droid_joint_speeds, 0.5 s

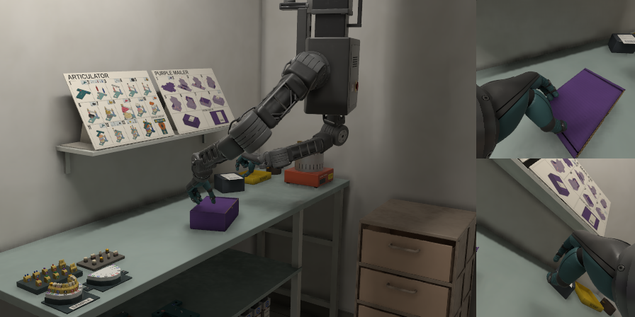R joints -5 30 -57 112 116 83 -88, 398 -160 158, 55 -28 -79, 73 -29 61, 16, tips 16 25 123, 16 68 125, 6 44 74, -10 40 66. L joints 30 56 -68 102 61 -32 33, 434 164 112, -26 -38 -89, -94 32 14, 57, tips 15 -11 124, 23 -83 125, 6 -83 125, -10 -40 66. Torso joints 588. Base. Camera -300 1972 671, 31 -93 -20, -95 -32 0

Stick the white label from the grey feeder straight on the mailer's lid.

[0.06, -0.03, 0.27, -0.45, -0.08, 0.26, 0.46, 0.89, -0.002, -0.005, 0.002, -0.002, 0.007, 0.003, 0.000, 0.000, 0.001, 0.000, 0.000, 0.000, 0.15, -0.06, -0.09, -0.11, 0.36, -0.07, -0.38, 0.41, 0.000, 0.000, 0.000, 0.000, 0.000, 0.000, 0.000, 0.000, 0.000, 0.000, 0.000, 0.000, 0.000, 0.000, 0.000, 0.000]
